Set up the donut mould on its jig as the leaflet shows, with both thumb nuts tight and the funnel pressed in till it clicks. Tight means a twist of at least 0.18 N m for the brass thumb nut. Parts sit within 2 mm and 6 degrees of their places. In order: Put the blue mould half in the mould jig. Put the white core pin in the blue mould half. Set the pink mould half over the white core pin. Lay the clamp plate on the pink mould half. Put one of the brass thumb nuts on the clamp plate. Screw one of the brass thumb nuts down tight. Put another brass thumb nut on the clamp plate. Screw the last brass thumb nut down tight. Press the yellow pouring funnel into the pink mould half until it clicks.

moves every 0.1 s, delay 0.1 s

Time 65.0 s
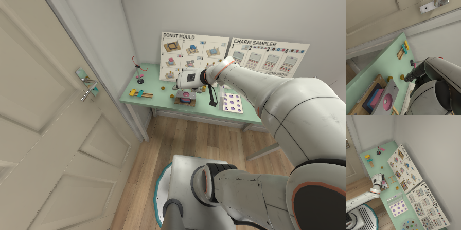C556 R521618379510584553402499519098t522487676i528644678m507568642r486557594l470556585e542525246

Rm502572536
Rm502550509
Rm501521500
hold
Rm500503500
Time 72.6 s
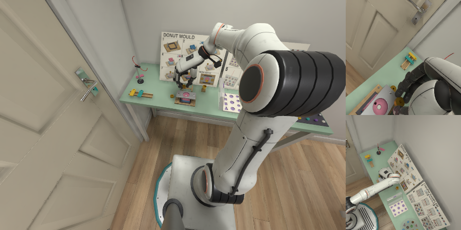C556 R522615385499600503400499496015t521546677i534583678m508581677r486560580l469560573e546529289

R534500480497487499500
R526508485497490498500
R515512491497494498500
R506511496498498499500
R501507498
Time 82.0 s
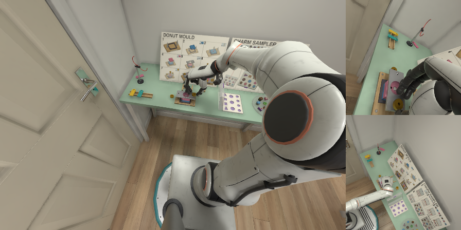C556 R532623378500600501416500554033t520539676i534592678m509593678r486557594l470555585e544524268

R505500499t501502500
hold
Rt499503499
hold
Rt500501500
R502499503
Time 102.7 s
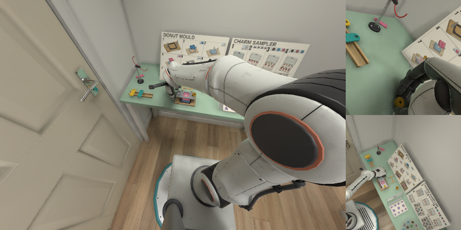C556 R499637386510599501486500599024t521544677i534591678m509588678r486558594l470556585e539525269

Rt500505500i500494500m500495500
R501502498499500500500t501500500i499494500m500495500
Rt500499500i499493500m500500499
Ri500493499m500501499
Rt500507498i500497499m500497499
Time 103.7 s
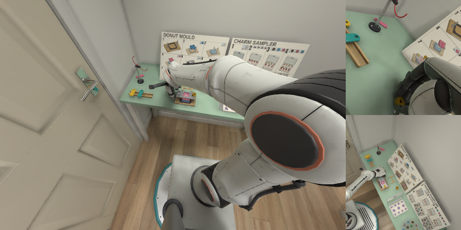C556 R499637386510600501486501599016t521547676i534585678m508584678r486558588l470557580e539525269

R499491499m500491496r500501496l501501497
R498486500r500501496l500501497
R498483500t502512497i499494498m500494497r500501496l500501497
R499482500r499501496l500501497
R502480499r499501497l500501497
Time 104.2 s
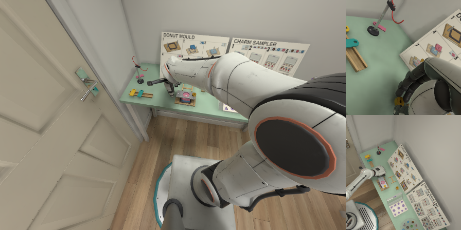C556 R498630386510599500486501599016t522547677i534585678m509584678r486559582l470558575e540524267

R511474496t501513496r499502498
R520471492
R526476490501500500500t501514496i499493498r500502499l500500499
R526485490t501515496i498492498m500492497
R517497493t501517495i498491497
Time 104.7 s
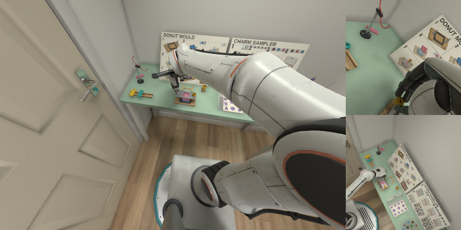C556 R508618383510600502485500599016t522547677i534585678m509584678r486561580l469559572e544524256

R508507497t501518495m500491496
R502508499
Rt502512497i499494498m499493497
hold
hold
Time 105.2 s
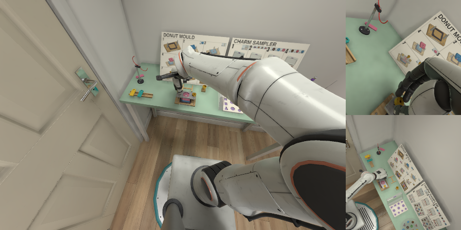C556 R510620382510599501485500599016t521547677i534585678m509584678r486561580l469559572e544524255

R500500499502501497500
R499500499504501495500
R498500498504500494500t501514496
R498500499504499495500t501515496i498492498m500492497
R499500499503499497500t501517495i498491497m500491496
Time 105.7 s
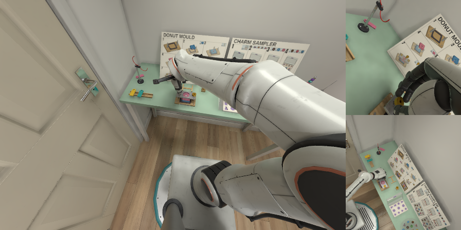C556 R509620382518598507486496599016t521547677i534585678m508584678r486561580l469559572e545524255

R500501499t501515495i499492497m500492496
R500503499t501512497i499494498m500493497
R501504500
R501504500
R501503500500502500500t501513496
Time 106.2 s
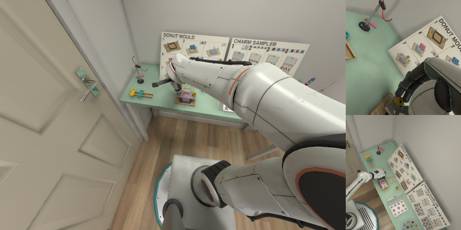C556 R509622382519598508485495599016t521547677i534585678m509583678r486561580l469559572e545524255

R500501500500507500500
R500500500500513500500
R500499501500516500500t502514496i499493498
R500499501500517500500t502515496m499492497
R500499501500517500500t502517495i498492497m499491496
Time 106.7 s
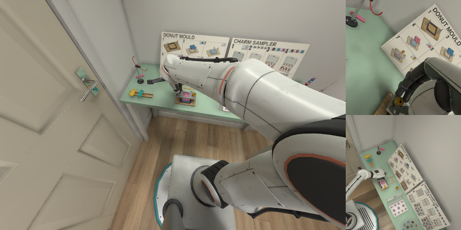C556 R509623382520598503509495599016t521547677i534584678m509583678r486561580l469559572e543524260

R500499501500517500500t502518495
R500499501500517499500
R500499501500517499500
R500499501500516500500
R501499501499516500500
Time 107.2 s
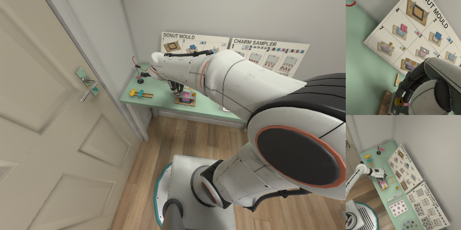C556 R509623382520598497540495592015t521547677i533584678m508583678r486561580l469559572e538525268

R501499501499517499500
R501500501500516499500
R501500500500509500500
R501499500
hold
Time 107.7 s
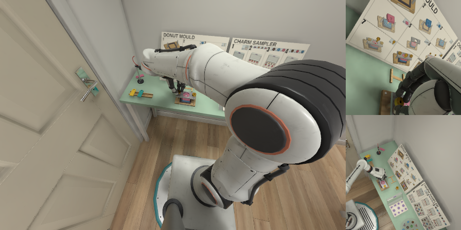C556 R509623382519598492558495581015t521547677i533584678m508583677r486561580l469559572e534526274

hold
Rt501509498i499496499m500496498
Rt499500500i500499500m500499500
R501499500500501500500t500499500i500501500m500501500
Rt500499500i500502500m500502500
R500500499t500499500i500503500m500502500
Rt500498500i500503500m500503500
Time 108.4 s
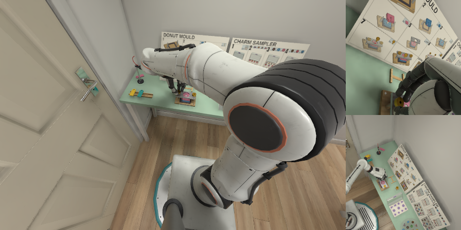C556 R509623382519598492559495581020t520544677i534587678m508585678r486561580l469559572e534526275

Rt501495499i500505500m500507500r500497504l501498504
Rt501496500m500507500r500496505
Rt501498500m500504500r500498509l501497505
Rr500499506l501499507
R502499499501500502500m501500500
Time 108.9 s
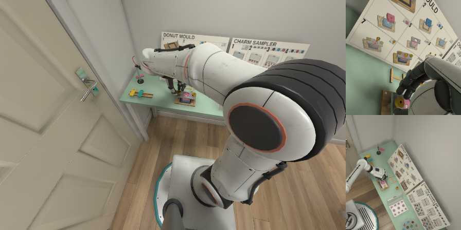C556 R509623382519598492559495581031t521540677i534592678m508592678r486557589l470556579e534526275

R503499499502500505500r500500503l500500505
R503500498503499508500r500500503
R503500497504499511500r500500503
R504500497504500511500r500500502l501500501
R504499498504500509500
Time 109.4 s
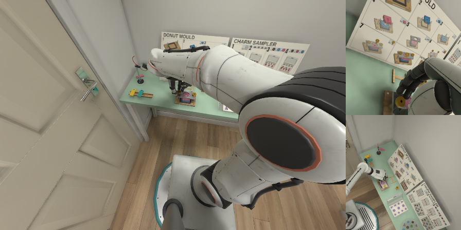C556 R509623382505600497558499581031t521540677i534592678m509592678r486557593l470556584e538525268

R504499501503500505500
R506499505501500502500
R504499511
R498499516t500501500
R499499520
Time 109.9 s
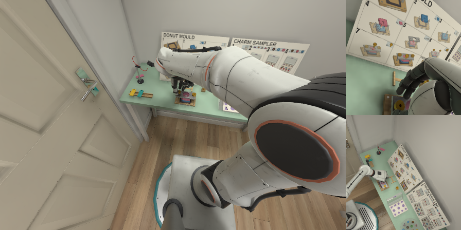C556 R510623386500600499558501581037t519534678i534592678m509592678r486557593l470556585e538525269

R507500521t502509498
R516500515t500512498
R522500506t497512497
R521499495t494508498
R516499485t494503499
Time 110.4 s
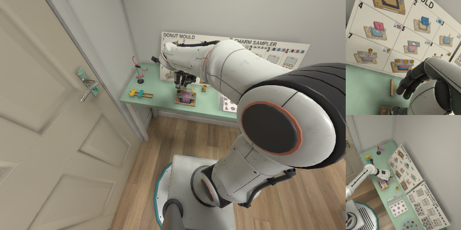C556 R517623391499600499559501581026t522545675i534592678m509592678r486557593l470556585e538525271

R505499481t498498501
R495500479t500496501
R487500484t501493502
R480499492t503491502
R479500504t506491502
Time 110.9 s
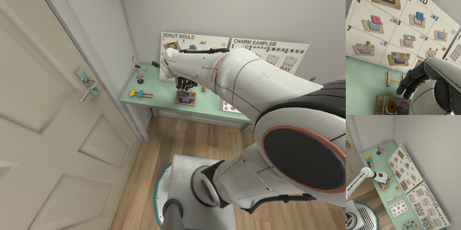C556 R514623383500600500558500581029t515542676i534592678m509592678r486557593l470556585e540524265

R484500515t509495501
R495500520t509502500
R506499521t506507499
R515499516t502509499
R521499506t498510499
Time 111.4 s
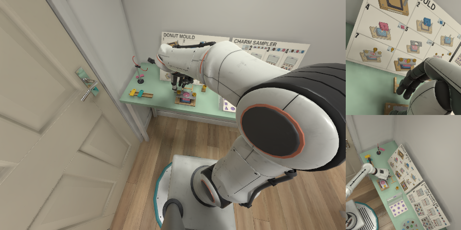C556 R513623392500600499558501581035t528536677i534592678m509592678r486557593l470556585e537525273

R520499495t495508499
R516500485t491506499
R506499480t493501499
R495500479t495497500
R486500484t496494501
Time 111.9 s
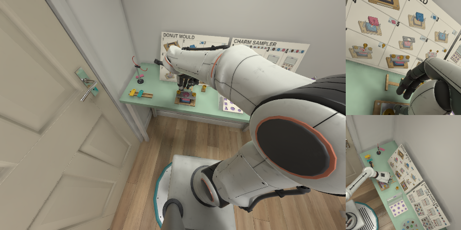C556 R517623385500600500558500581021t520550674i534592678m509592678r486557593l470556585e540524266

R480500493t499491502
R480500503t503489503
R484500514t509492502
R494500520t511499501
R506500522t510506500
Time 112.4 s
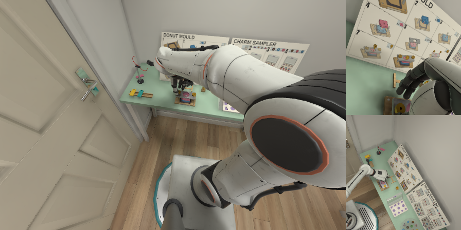C556 R510623388500600499558500581041t520530678i534592678m509592678r486557593l470556585e538525271

R515500517t506510499
R521500508t501513498
R521499496t497510498
R517499485t493508498
R506499480t491502499
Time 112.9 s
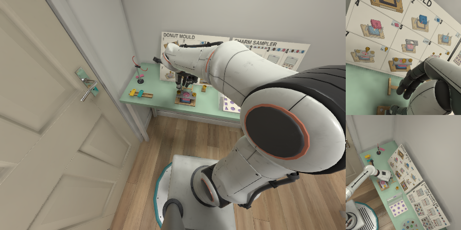C556 R518623390499600500559501581025t526546675i534592678m509592678r486557593l470556585e539525269

R495500479t493499500
R486500484t494493502
R480499492t498491503
R480500503t502489503
R484501514t508490503
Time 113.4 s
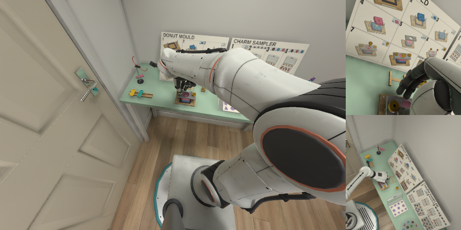C556 R512623384500600500558500581030t511540676i534592678m509592678r486557593l470556585e540524267

R493502521t512497501
R505501522t512505500
R515500516t507511499
R522499507t501513498
R521499496t496511498
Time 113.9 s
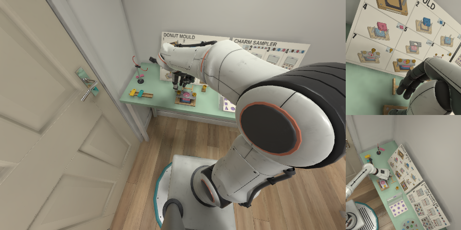C556 R515623392499600499559501581034t532537678i534592678m509592678r486557593l470556585e538525272

R517499486t493508498
R506499481t493502499
R495500479t494498500
R486499484t494493501
R480499492t498490502
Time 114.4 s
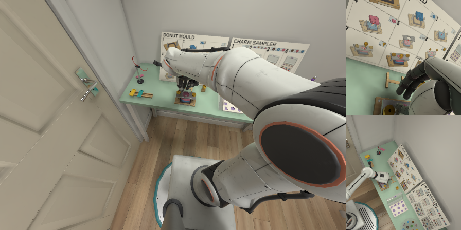C556 R516623384500600500558500581020t518551674i534592678m509592678r486557593l470556585e540524265

R480501497t502488503
R485502498t506489503
R492502497t508493503
R497500496t504498501
R500499496t501502500
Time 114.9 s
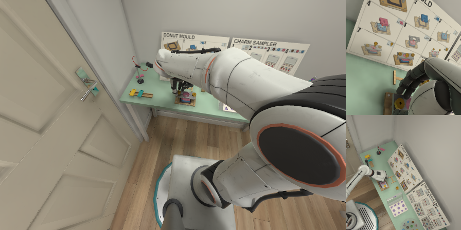C556 R510623382500600500558500581034t521537678i534592678m509592678r486557593l470556585e540524266

Rt500504499
hold
R500500499
hold
R504500497
R510500493
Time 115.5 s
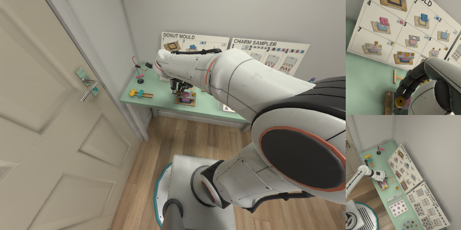C556 R510624381500600500558500581031t522540677i534592678m509592678r486557593l470556585e540524265

R516499495
R520499505
R513500510
R497500507
R486499505
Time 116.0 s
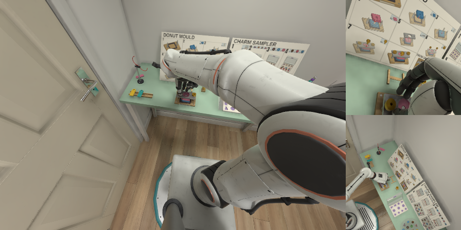C556 R515624383500600499558501581030t519540676i534592678m509592678r486557593l470556585e541524265

R483499508
R485499512t506502500
R489499516t508506500
R492499509t507510499
R493499492t504511498
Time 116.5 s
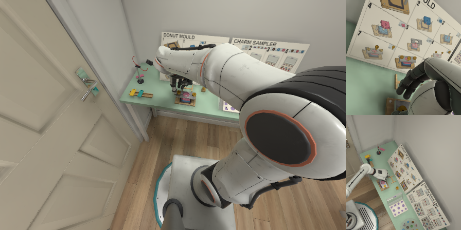C556 R509624388500600499558501581032t523539677i534592678m509592678r486557593l470556585e537525271

R500498479t501506499
R514499476t498499500
R523500486t497497500
R525499502
R515499510
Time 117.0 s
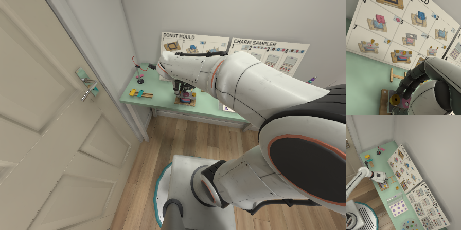C556 R515624381500600500558500581030t522541676i534592678m509592678r486557593l470556585e541524263

R498500507
R486500505500500500500
R483499508t502500501
R484499513t506502501
R488499516t508506500
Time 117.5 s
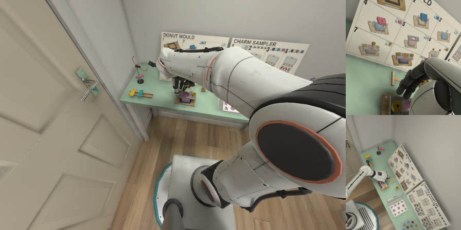C556 R510624386500600499558501581038t517533678i534592678m509592678r486557593l470556585e539525269

R492500508t507510499
R493500491t504511498
R500499479t501506499
R514498477t498500500
R524499487t497497500
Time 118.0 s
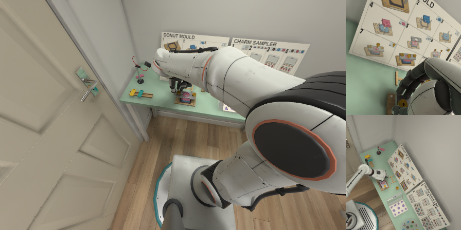C556 R510624381500600500558500581027t524544676i534592678m509592678r486557593l470556585e540524265

R525500501
R515500509t499498500
R497499508
R486499506
R483499508
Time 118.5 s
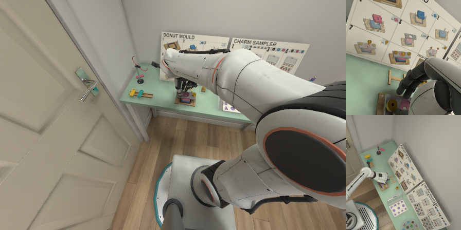C556 R514624384499600499558501581032t516539676i534592678m509592678r486557593l470556585e540524266

R484499512t506502500
R488499516t508506500
R491500508t508510499
R493500492t505511498
R498499482t501505499
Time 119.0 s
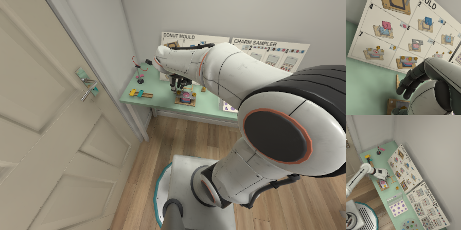C556 R508624386500600499558501581028t524543676i534592678m509592678r486557593l470556585e538525270

R506499483t498499500
R509500490500510500500
R506500496500528500500t498497500
R500500499501533499500
R498502500503523495500t499499500
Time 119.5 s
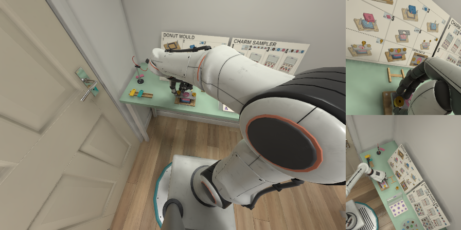C556 R510624381500600502581499559030t522541676i534592678m509592678r486557593l470556585e536525272

R498503499503512494500
hold
R501500500
hold
hold
